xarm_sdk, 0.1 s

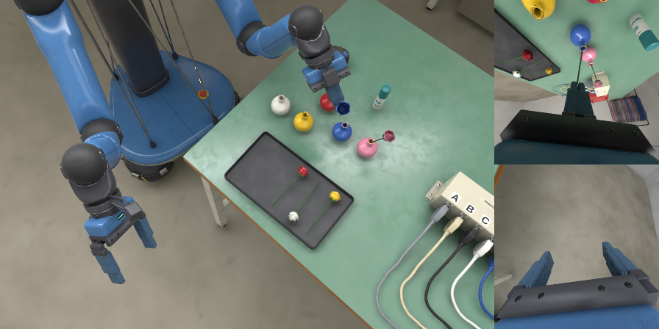R 713 -388 228, 68 -18 -71, 32 -79 52, 94. L 697 203 170, 68 1 -74, 26 93 26, 1. Camera 966 -283 1099, -29 21 -93, 62 79 -1
right.set_servo_cartesian([713.3, -387.8, 228.2, 143.7, -28.8, 41.7])
right.set_gripper_position(850)
left.set_servo_cartesian([696.9, 202.8, 169.6, 160.6, 38.6, 151.8])
left.set_gripper_position(13)

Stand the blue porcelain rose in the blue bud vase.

right.set_servo_cartesian([713.4, -387.7, 228.2, 143.6, -28.7, 41.7])
left.set_servo_cartesian([704.0, 232.7, 172.3, 171.0, 45.7, 162.5])
left.set_gripper_position(0)
